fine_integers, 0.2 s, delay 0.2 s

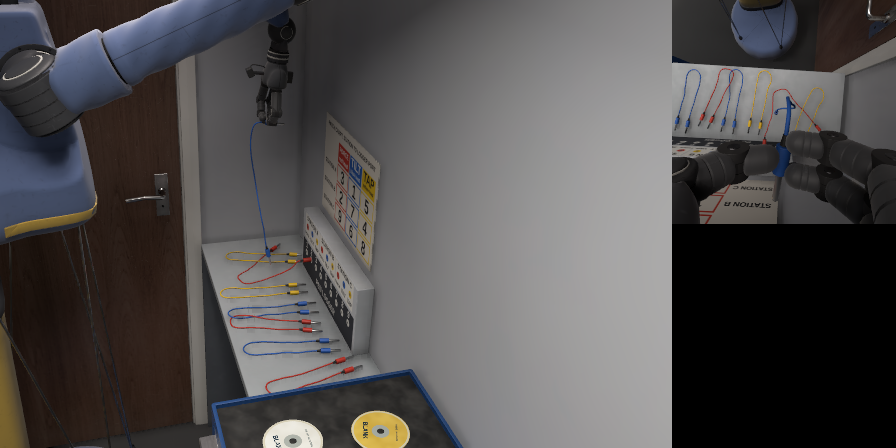R 694 63 509, -13 3 -99, 18 98 0, 4, tips 0 -16 159, 15 11 160, -15 12 161. Base. Camera -64 -1661 1144, 45 77 -45, 88 -48 6
69367,6262,50902,-2737,-29988,-229,436,0,-1568,15941,1517,1070,16010,-1517,1164,16072,0,0,0

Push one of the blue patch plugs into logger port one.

69376,6264,50905,-2736,-29988,-226,0,0,-692,15439,1517,491,15701,-1517,360,15674,1,3,0
